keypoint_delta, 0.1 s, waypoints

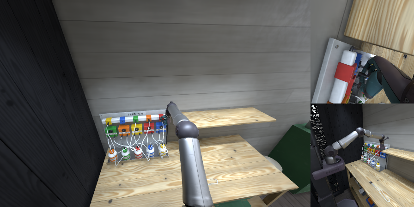R 58 616 791, -73 59 35, 64 76 5, 1, tips 17 35 106, 18 57 108, 7 45 63, -10 43 56, -22 42 51. Base. Camera 1011, 0 47 88, 100 0 0

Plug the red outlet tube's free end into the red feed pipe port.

R499498508503505499497498498t503520488i505481486m500500501r500499501l501500500 B500500500
